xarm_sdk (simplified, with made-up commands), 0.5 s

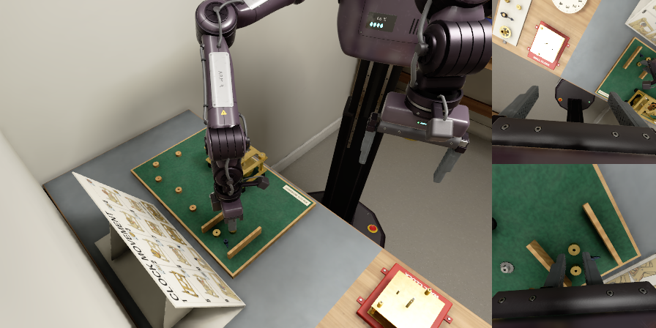R 544 -272 64, 1 0 -100, 80 60 1, 26. L 540 62 407, 0 0 -100, 0 -100 0, 110. Base. Camera 999 -26 811, -64 -28 -71, -38 92 -2
right.set_servo_cartesian([543.8, -271.9, 63.9, 179.6, 0.3, 126.5])
right.set_gripper_position(202)
left.set_servo_cartesian([539.7, 62.1, 407.4, -179.9, 0.0, 0.0])
left.set_gripper_position(850)
base.move(0.0, 0.0, 0.0)

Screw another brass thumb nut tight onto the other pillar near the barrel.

right.set_servo_cartesian([542.3, -269.3, 48.0, 179.6, 0.3, 126.4])
left.set_servo_cartesian([539.9, 62.2, 406.9, -179.9, 0.1, 0.0])
